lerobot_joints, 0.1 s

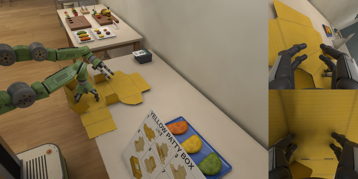R joints -20 -2 73 25 40 -118 59, 524 -34 817, 0 1 -100, 100 1 0, 100, tips 18 -58 147, 18 58 146, -18 58 147, -18 -58 146. L joints 10 31 35 12 92 -82 73, 724 87 883, 42 -81 -40, -38 -56 74, 36, tips 18 26 147, 18 -26 147, -18 -25 147, -18 26 147. Torso joints 672. Base. Camera 428 -913 1618, 33 69 -65, 90 -44 0
{"right_j1.pos": -20.1, "right_j2.pos": -2.0, "right_j3.pos": 73.3, "right_j4.pos": 24.9, "right_j5.pos": 40.3, "right_j6.pos": -118.3, "right_j7.pos": 59.3, "right_grip.pos": 80, "right_thumb_x.pos": 18.4, "right_thumb_y.pos": -57.9, "right_thumb_z.pos": 146.8, "right_index_x.pos": 18.4, "right_index_y.pos": 58.4, "right_index_z.pos": 146.2, "right_middle_x.pos": -18.4, "right_middle_y.pos": 58.2, "right_middle_z.pos": 146.7, "right_ring_x.pos": -18.4, "right_ring_y.pos": -58.3, "right_ring_z.pos": 146.5, "left_j1.pos": 9.9, "left_j2.pos": 31.2, "left_j3.pos": 35.3, "left_j4.pos": 11.9, "left_j5.pos": 92.4, "left_j6.pos": -82.5, "left_j7.pos": 73.4, "left_grip.pos": 28, "left_thumb_x.pos": 18.4, "left_thumb_y.pos": 25.6, "left_thumb_z.pos": 146.5, "left_index_x.pos": 18.4, "left_index_y.pos": -26.0, "left_index_z.pos": 146.5, "left_middle_x.pos": -18.4, "left_middle_y.pos": -25.5, "left_middle_z.pos": 146.6, "left_ring_x.pos": -18.4, "left_ring_y.pos": 26.0, "left_ring_z.pos": 146.5, "t1.pos": 672.3, "forward.pos": 0.0, "left.pos": 0.0, "turn_left.pos": 0.0}

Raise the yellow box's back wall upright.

{"right_j1.pos": -19.6, "right_j2.pos": -1.5, "right_j3.pos": 71.8, "right_j4.pos": 24.4, "right_j5.pos": 40.7, "right_j6.pos": -117.2, "right_j7.pos": 58.7, "right_grip.pos": 79, "right_thumb_x.pos": 18.4, "right_thumb_y.pos": -58.5, "right_thumb_z.pos": 146.7, "right_index_x.pos": 18.4, "right_index_y.pos": 58.2, "right_index_z.pos": 146.2, "right_middle_x.pos": -18.4, "right_middle_y.pos": 57.3, "right_middle_z.pos": 148.1, "right_ring_x.pos": -18.4, "right_ring_y.pos": -51.4, "right_ring_z.pos": 148.6, "left_j1.pos": 10.0, "left_j2.pos": 28.3, "left_j3.pos": 38.4, "left_j4.pos": 12.7, "left_j5.pos": 92.7, "left_j6.pos": -83.5, "left_j7.pos": 74.1, "left_grip.pos": 28, "left_thumb_x.pos": 18.4, "left_thumb_y.pos": 25.8, "left_thumb_z.pos": 146.1, "left_index_x.pos": 18.4, "left_index_y.pos": -26.0, "left_index_z.pos": 147.0, "left_middle_x.pos": -18.4, "left_middle_y.pos": -25.6, "left_middle_z.pos": 146.4, "left_ring_x.pos": -18.4, "left_ring_y.pos": 26.1, "left_ring_z.pos": 147.0, "t1.pos": 671.5, "forward.pos": 0.0, "left.pos": 0.0, "turn_left.pos": 0.0}
